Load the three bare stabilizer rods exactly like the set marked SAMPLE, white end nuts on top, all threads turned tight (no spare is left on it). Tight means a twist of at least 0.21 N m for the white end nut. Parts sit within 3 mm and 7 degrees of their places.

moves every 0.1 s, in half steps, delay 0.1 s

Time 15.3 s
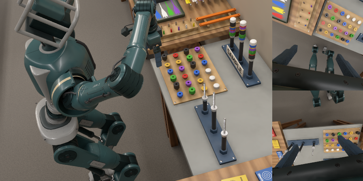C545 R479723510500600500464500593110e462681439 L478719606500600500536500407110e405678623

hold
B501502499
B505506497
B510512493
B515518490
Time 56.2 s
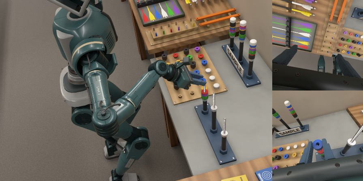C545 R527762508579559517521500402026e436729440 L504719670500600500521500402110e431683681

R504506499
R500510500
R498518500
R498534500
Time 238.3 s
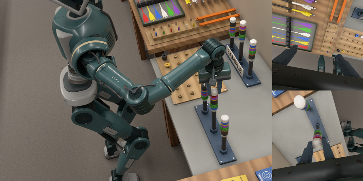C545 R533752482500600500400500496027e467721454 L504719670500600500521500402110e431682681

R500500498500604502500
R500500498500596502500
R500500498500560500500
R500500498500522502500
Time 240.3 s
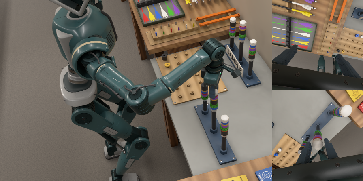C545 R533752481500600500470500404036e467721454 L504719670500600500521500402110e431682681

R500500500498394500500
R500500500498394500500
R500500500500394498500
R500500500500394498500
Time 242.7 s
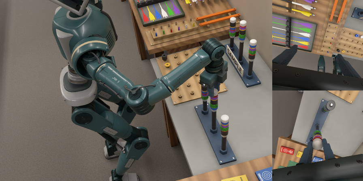C545 R533753481500600500574500568027e467721454 L504719670500600500521500402110e431682681

R500500498502606500500e498494498
R500500498500606500500
R500500498500606500500
R500500498500606500500
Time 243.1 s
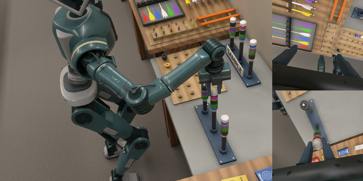C545 R533753481500600500600500496027e467721454 L504719670500600500521500402110e431682681

R500500498500604500500
R500500498500604500500
R500500498502604502500
R500500498502606502500
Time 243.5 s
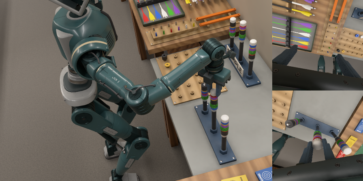C545 R533753481500600500574500433027e467721454 L504719670500600500521500402110e431682681

R500500498500606500500e500494500
R500500498500606502500
R500500498500606502500
R500500498500604502500
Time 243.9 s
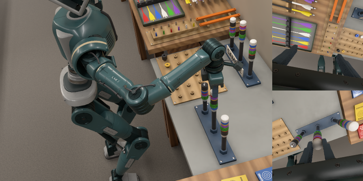C545 R533753481500600500495500400027e466721454 L504719670500600500521500402110e431682681

R500500498502604500500
R500500498502606500500
R500500498502604502500
R500500498502604502500e500494500
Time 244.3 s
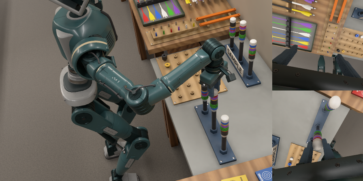C545 R533753481500600500426500433027e467721454 L504719670500600500521500402110e431682681

R500500498502606500500
R500500498500606500500
R500500498500606500500
R500500498500604500500
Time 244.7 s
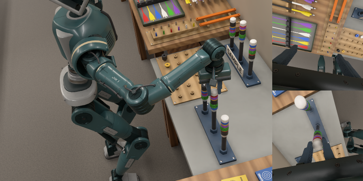C545 R533753481500600500400500495027e467721454 L504719670500600500521500402110e431682681

R500500498500604500500
R500500498502598500500
R500500498502562500500
R500500498500522500500
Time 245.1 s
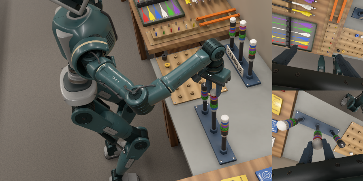C545 R533753481500600500428500570027e467721454 L504719670500600500521500402110e431682681

hold
hold
R500500498500490500510
R500500498500476500500
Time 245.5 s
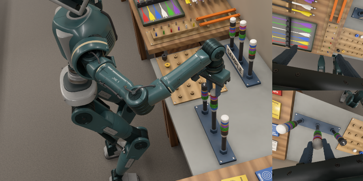C545 R533753481500600500431500572027e466721454 L504719670500600500521500402110e431682681

R500500500500442500500e502492502
R500500500498412500500
R500498500498396500500
R500500500500394500500
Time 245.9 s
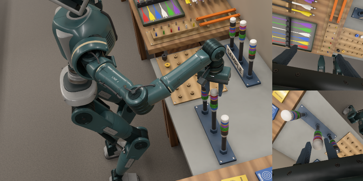C545 R533753481500600500405500531037e466720454 L504719670500600500521500402110e431682681

R500502500500394500500
R500500500500394498500
R500500502500392498500
R500500500500394498500
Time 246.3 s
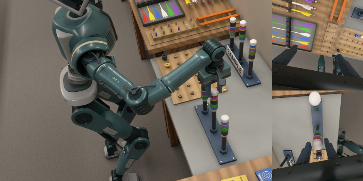C545 R533753481500600500407500462037e466721454 L504719670500600500521500402110e431682681

R500500500500394500500e496494499
R500500500500394500500
R500498500500394498500
R500500500500394498500
